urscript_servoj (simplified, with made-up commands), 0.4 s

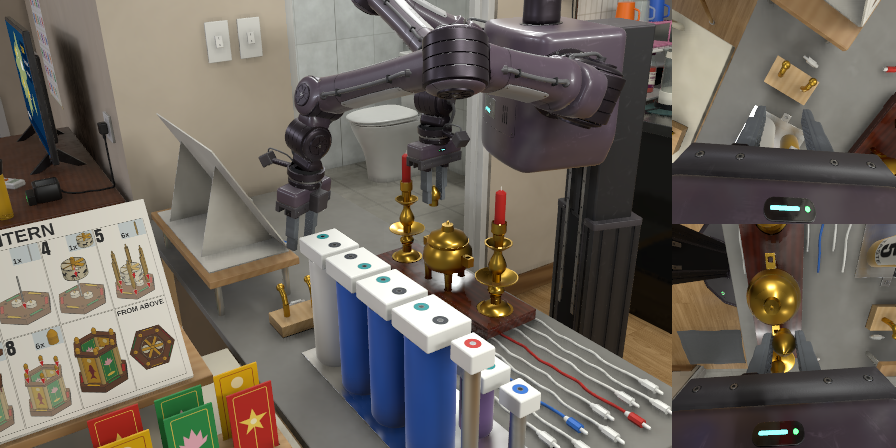R joints 123 11 -106 132 -62 17 -82, 270 -6 232, 1 0 -100, 92 40 0, 27. L joints 110 23 -118 87 -61 16 -69, 567 86 211, 12 -12 -98, -71 -71 0, 44. Torso joints 740. Base. Camera 665 1242 733, -13 -91 -39, -98 17 -5
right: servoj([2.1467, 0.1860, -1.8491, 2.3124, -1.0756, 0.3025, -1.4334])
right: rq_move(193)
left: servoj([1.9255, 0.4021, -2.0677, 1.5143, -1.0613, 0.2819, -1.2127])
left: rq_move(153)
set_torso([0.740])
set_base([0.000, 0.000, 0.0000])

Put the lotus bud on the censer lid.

right: servoj([2.1273, 0.0652, -1.8365, 2.3022, -1.0414, 0.2677, -1.6054])
right: rq_move(255)
left: servoj([1.9249, 0.4021, -2.0679, 1.5133, -1.0606, 0.2821, -1.2133])
set_base([0.000, 0.000, 0.0004])
